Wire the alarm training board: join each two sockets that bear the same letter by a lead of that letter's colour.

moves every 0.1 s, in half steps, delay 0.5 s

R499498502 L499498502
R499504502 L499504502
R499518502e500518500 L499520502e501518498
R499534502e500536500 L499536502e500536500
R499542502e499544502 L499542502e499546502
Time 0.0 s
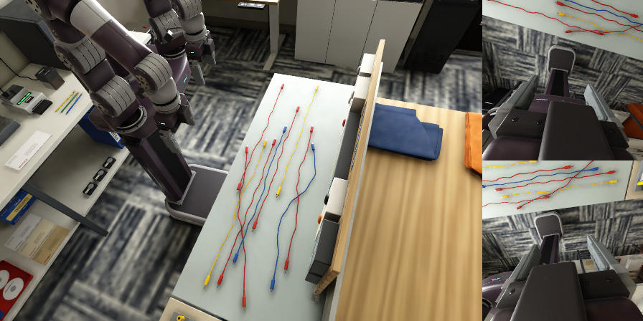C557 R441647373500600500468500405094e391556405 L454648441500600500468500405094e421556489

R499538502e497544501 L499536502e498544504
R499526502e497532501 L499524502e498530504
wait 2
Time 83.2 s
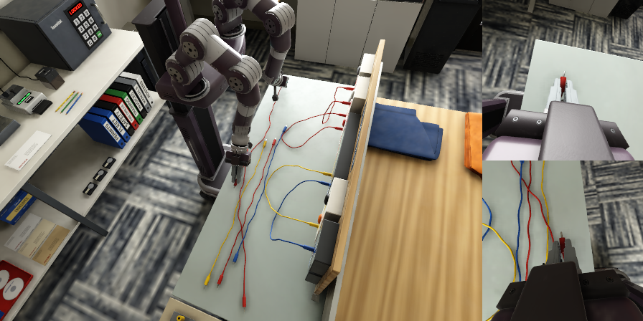C557 R468744386482577439405501530011e487633416 L528744526528577558591497459011e519634484

R571450570501466494500 L530482479495536493500
R572450571501464494500 L530482479495536493500
R572448571501464494500 L530482479494536495500
R571448573501464494500 L530480479493536497500
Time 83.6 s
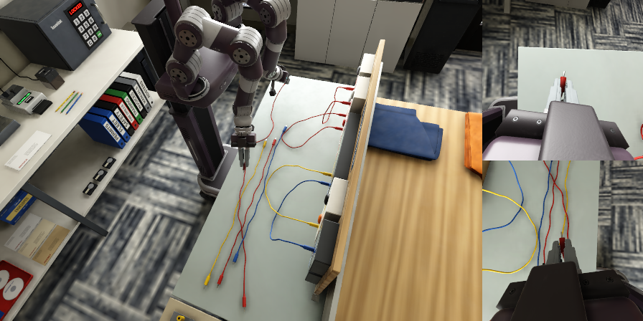C557 R480731398497576436401505510011e490621432 L534737522543577548580492441011e516625485

R573448573501466494500 L529480481493536497500
R573448573503466495500 L529482481494536495500
R572448575503464493500 L530482479493536497500
R571448574503464493500 L529482476493536497500
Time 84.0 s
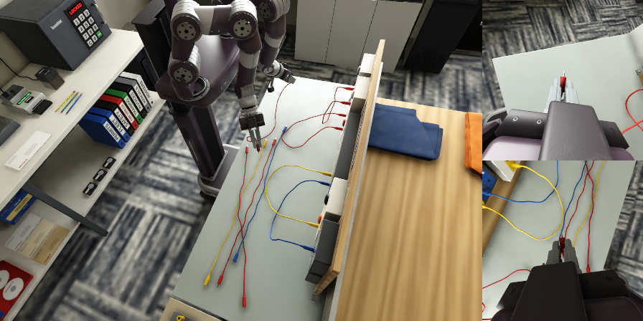C557 R495721413517576437402509485011e489610449 L541733517557576532561487422011e516622488

R572448575503464495500 L531482477492536498500
R571448573504464495500 L532484476492534498500
R573448573504464495500 L535486475492534498500
R571448574504466495500 L538488472492536498500
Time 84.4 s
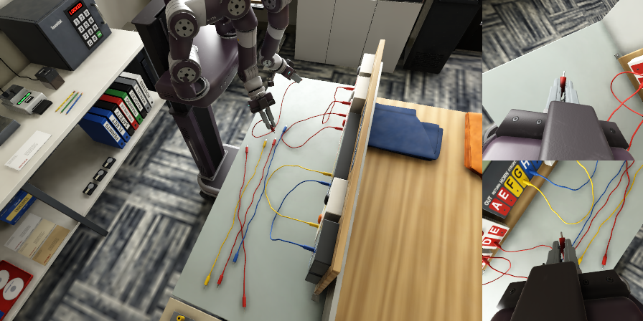C557 R510710429535576445409514461011e484599459 L547729513565575512538481410011e519619496

R574454572505466494500 L544492470491536500500
R582462569507466495500 L548496465491536500500
R589474563506468496500 L557504461490534502500
R595490555506472496500 L566512456488534501500
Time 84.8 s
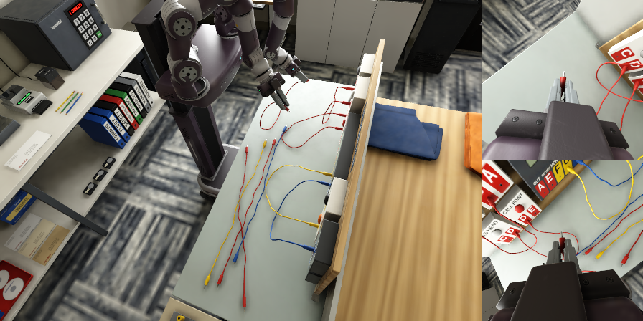C557 R525699444551575458423518439011e478590463 L554726508566574491514476404011e524616507

R601502545506476496500 L570522452488530503500
R601512538506478496500 L573530446488526503500
R600518533506480496500 L563530439489520504500
R597518529506480496500 L545526431491516505500
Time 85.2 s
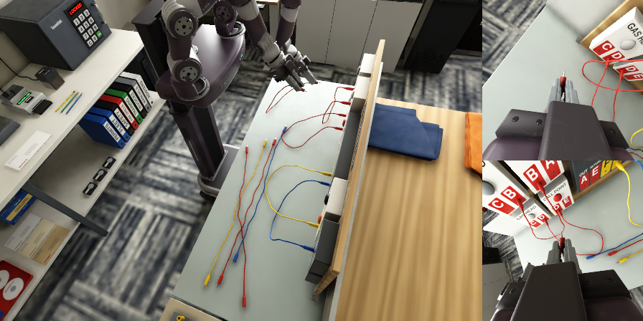C557 R542690459561575474440523423011e477586464 L564725501561573469489470405011e529614517

R587514518504484495500 L524516427492510503500
R572512504502490496500 L503510430
R554508495501494498500 L493504441
R533504492 L491502458
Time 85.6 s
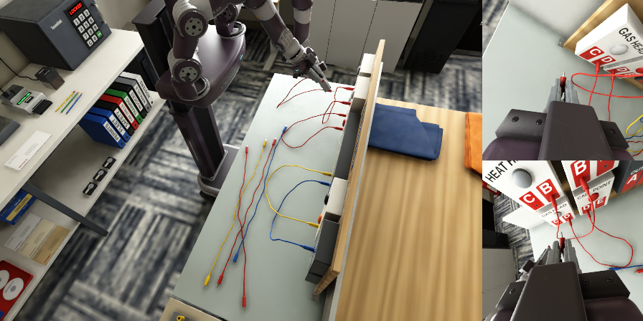C557 R563691469566574488454526415011e485591464 L580731491552571451470462413011e537621521

R520502492 L499498475
R510500494 L503498488
R504500495
R502498496 L501498498
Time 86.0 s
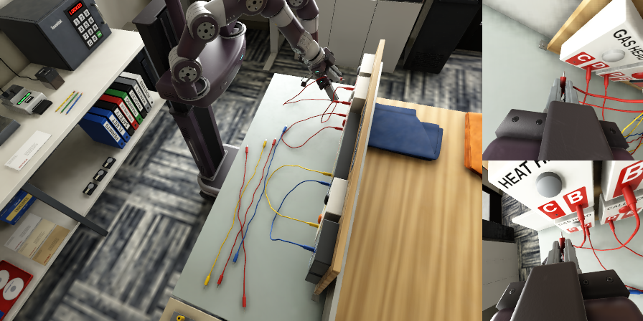C557 R581694472568573496463529411011e496600464 L585734477547569446466458416011e539628515

R499498497
hold
L498498499
R498498499
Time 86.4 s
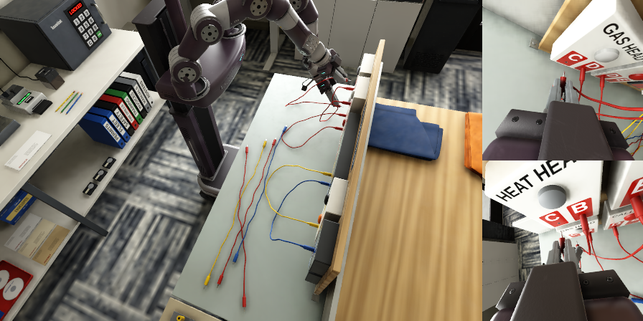C557 R585695471568573496464529411011e499603463 L585734472547569445466457416011e538629510

R498498499
hold
hold
hold
hold
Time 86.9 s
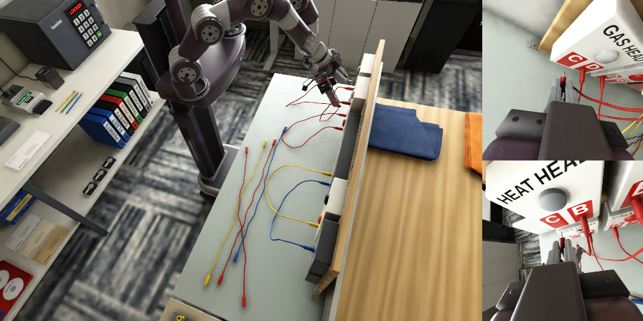C557 R586695471568573496464529411011e500603463 L585734472547569445466457416011e538629510

R495498497 L497496496
hold
L496498498
hold
R496498498
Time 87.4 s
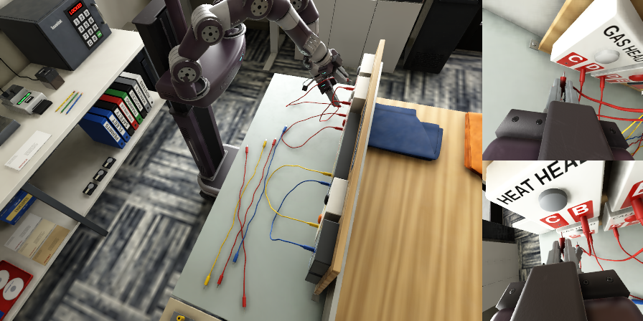C557 R586695471568573496464529411011e500603463 L586734472547569446466457416011e538629510

hold
hold
L498496504
L501496507
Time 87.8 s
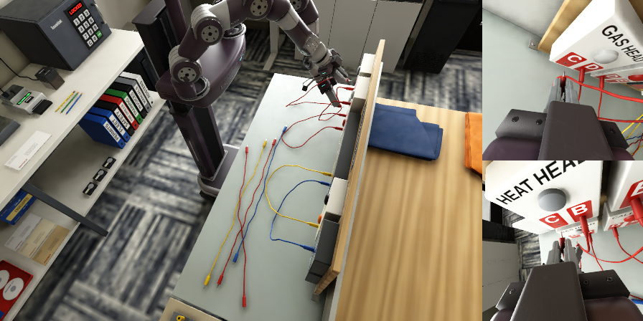C557 R586695470568573496464529411011e500603463 L585734472547569446466457416011e538629510

L506496516
L508496524
L507494526
L506496521
L503496512
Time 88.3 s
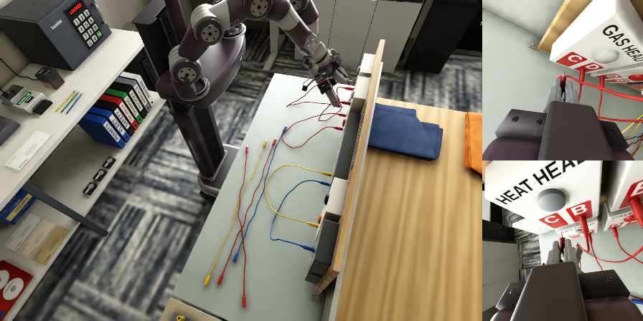C557 R586695470568573496464529411011e499603462 L585734472547569446466457416011e538629510

hold
hold
hold
L501498494
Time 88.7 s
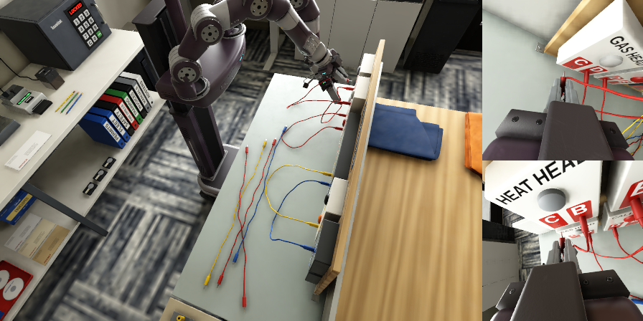C557 R586695470568573496464529411011e499603462 L587734476547569445466457416011e539628514

L503500488
L500502478
L497500470
L495500473
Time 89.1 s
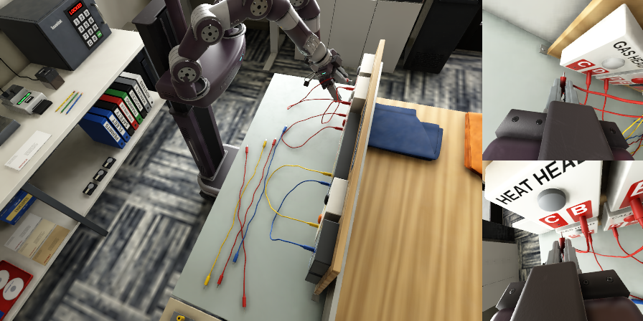C557 R586695470568573496464529411011e499603462 L588734478547569445466457416011e540628515

L494500481
L493498488
L493498492
L495498496
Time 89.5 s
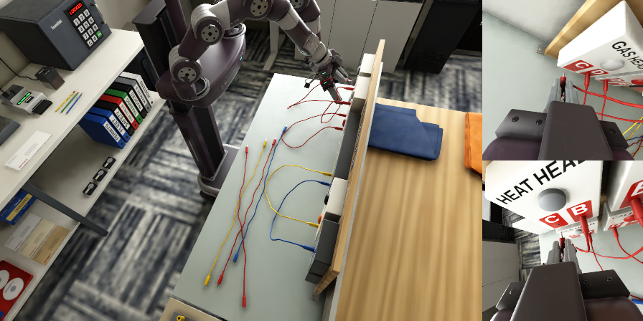C557 R586695470568573496464529411011e499603462 L589734475547569446466457416011e540629513

L497498496
hold
hold
hold
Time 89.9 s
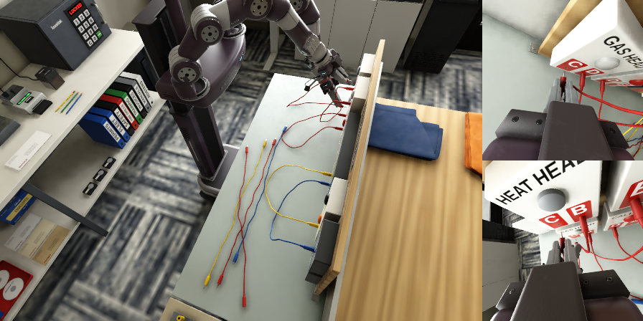C557 R586695470568573496464529411011e499603462 L588734471547569446466457416011e539630510

R503496499 L501498498
R508496497 L505498494
R510498494 L510498494
R512496493 L512496493
R512498493 L512496495
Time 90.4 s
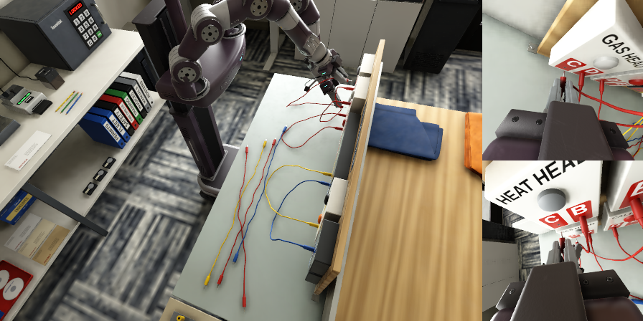C557 R586695470568573496464529411011e499603462 L588735471547569446466457416011e539630510

R512498493 L510496494
R512498495
R510498494
R507500495
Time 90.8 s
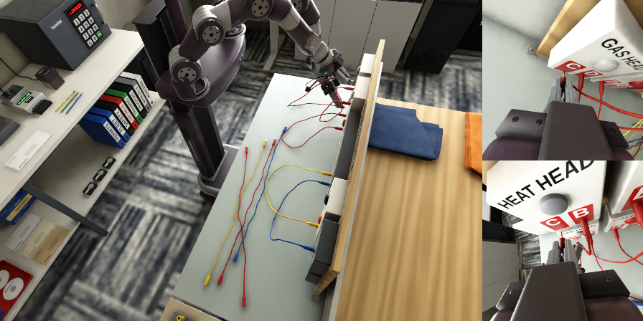C557 R588694470568573496464529411011e501604462 L589735470547569446466457416011e539630509

hold
hold
R514500489 L515498492
R525500485 L527498486
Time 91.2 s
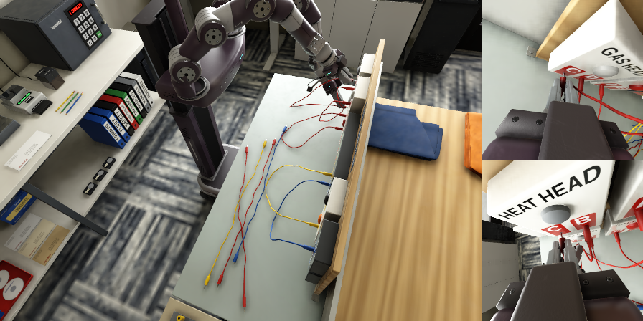C557 R590694469568573497464529411011e502605461 L591735469547570446466457416011e539631509

R528502484 L529498485
R530500484 L535496484
R533500483 L535496484
L532496484
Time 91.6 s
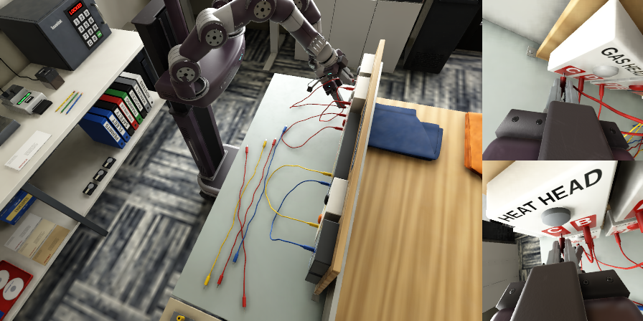C557 R591694469568573497464529411011e503605461 L591735469547570446466458416011e539631509

hold
R522502486 L521502488
R519502489 L519500489
R513500491 L512500493
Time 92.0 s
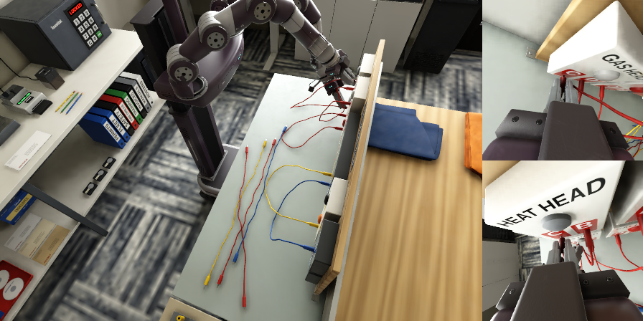C557 R592694468567574498465529411011e505607460 L592735469545571446466458416011e540632509

R505498494 L505498494
R500498496 L499498497
R496498498 L496498498
R494498499 L494498499
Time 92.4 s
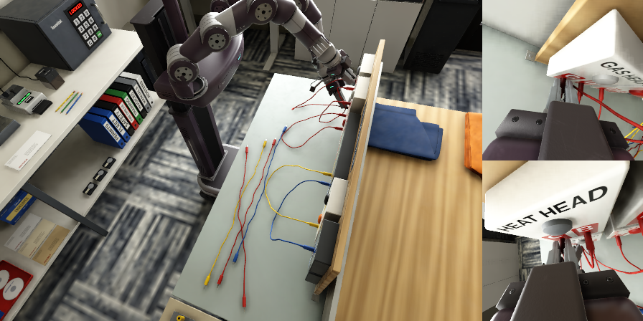C557 R593694468568574498465530411011e505607460 L593734468546571446466458416011e541632509

hold
hold
R494498499500500500512 L492498498500500500512
hold
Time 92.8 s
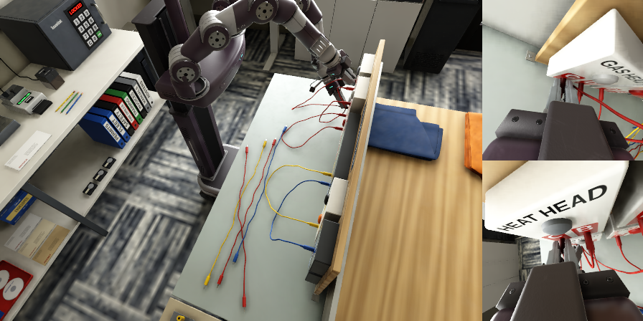C557 R593694468568573497465529411011e504606460 L593734468547570446466457416011e540631509

L494496499
hold
R496496498 L497496501
R492492498 L493494505
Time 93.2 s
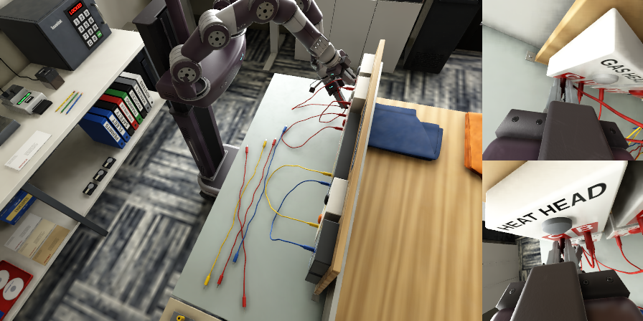C557 R593695468568573497464529411011e504606461 L593735468547569446466457416011e540631509

R483482498 L488484510503500499500
R466468501497502501500 L479470521505500498500
R448458497 L467458531508498497500
R427460480495510502500 L449452540511488496500
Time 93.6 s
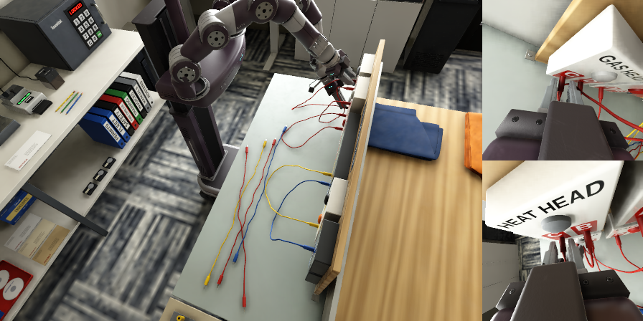C557 R593694468568573497464529411023e503606461 L592734468547569446466457416023e540631509

R410472461495520502500 L436452545512478495500
R399482447494526504500 L431458546513470495500
R396488439494530504500 L434464544515466496500
R399496433494534504500 L445474540514464498500
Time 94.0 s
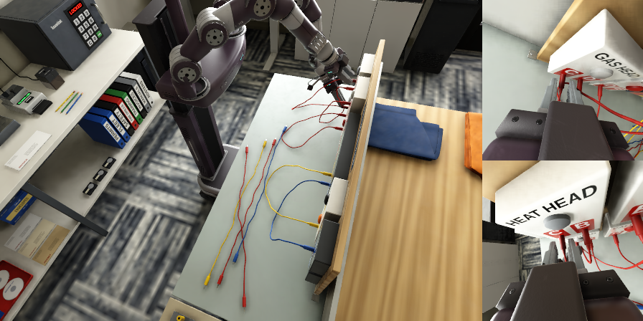C557 R590691468568573496464529411023e501601461 L590731471548570447466459415023e538627510

R403504430493536505500 L456482536513464500500
R412514426493538505500 L462488533511462501500
R419522425495538506500 L467492531511462501500
R428528423495540506500 L471494528511462501500
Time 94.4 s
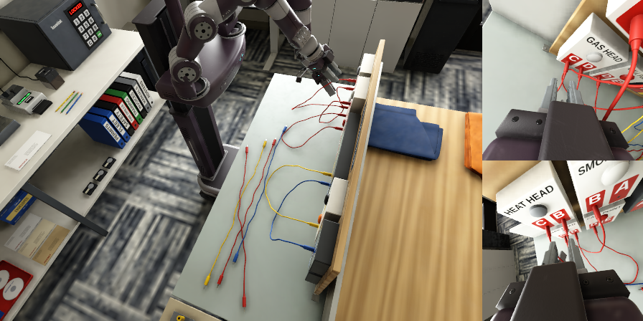C557 R573685462566574486453525415023e491590460 L578722480556572460477467408023e530614510

R433534423495540506500 L474494525509462500500
R437538425495540506500 L474498525508462502500
R438536426495540506500 L477500524508462502500
R438536426495540506500 L477500524507462503500
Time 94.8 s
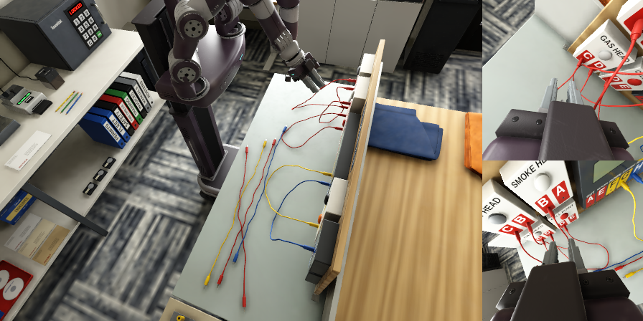C557 R553686447558575468433521428023e484585459 L568718488564574482502475403023e521607504

R438536426497540505500 L478500523507462503500
R438536426497540505500 L480502523507462503500
R437536427497540507500 L480502523507462503500
R437536427498538508500 L480500523507462503500
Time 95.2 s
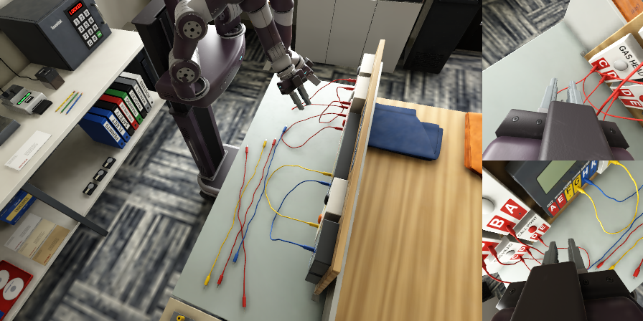C557 R540693431543576451415516449023e486587456 L563717494566575505528482406023e517605497

R437536427499538506500 L480500523506462505500
R438536430499540506500 L480502523506462505500
R438536430499540506500 L480502523506462505500
R438536432499538506500 L480500523504462506500
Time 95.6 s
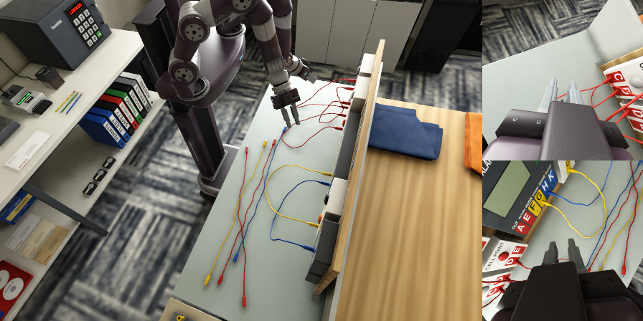C557 R528701416524576440404511475023e491592450 L559717499559576526553487416023e515606492

R441534434499536506500 L480500523504464506500
R449528444500532504500 L481500520504470506500
R459522456500526504500 L483500516503476504500
R472514471501518503500 L489500513501482503500
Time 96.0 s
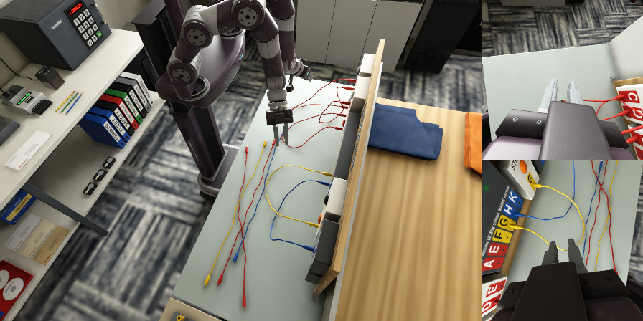C557 R515708400503577436400506503023e496598440 L555718504547576544574493433023e516607488

R482508482501512503500 L493500510501490503500
R490504493
L499498502500498500500
hold
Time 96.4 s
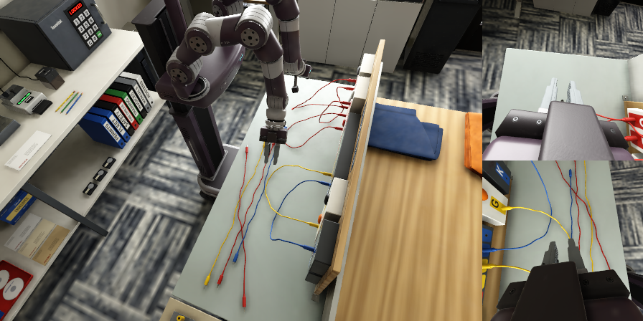C557 R504716386483577438404502528023e498605428 L551718508531577556589498454023e519608488

hold
hold
hold
R500498504 L498500504
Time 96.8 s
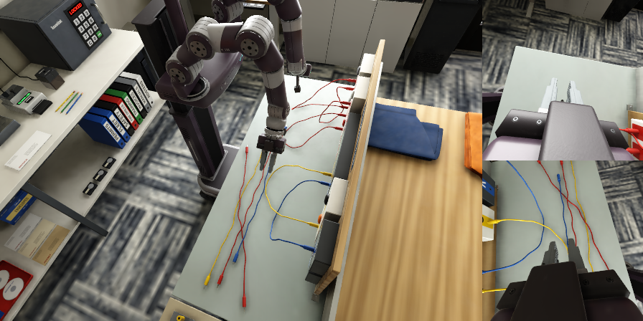C557 R500719381476577441407500538023e498608423 L550718510524577559592500462023e520608488

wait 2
L499498502
L499498502
R499498502
B500497500
